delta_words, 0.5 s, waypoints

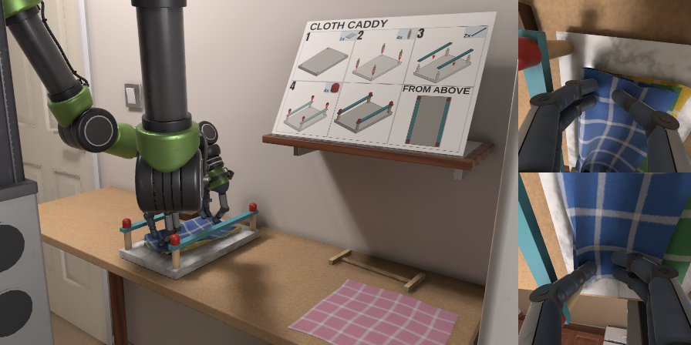R -257 447 1089, -17 98 13, 79 21 -58, 18, tips 0 -18 145, 12 17 147, -12 17 147. L -140 446 1247, -14 98 10, 80 17 -58, 18, tips 0 18 145, 12 -17 146, -12 -17 146. Base. Camera 501, 0 24 97, 100 -1 0

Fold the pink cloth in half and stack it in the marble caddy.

R right 6 up 45 near 7 tipnear 1 tipright 1 close 1t500500500i500500500m500500500 L right 5 up 46 near 9 tipnear 2 tipright 2 open 1t500500500i500500500m500500500 B500500500
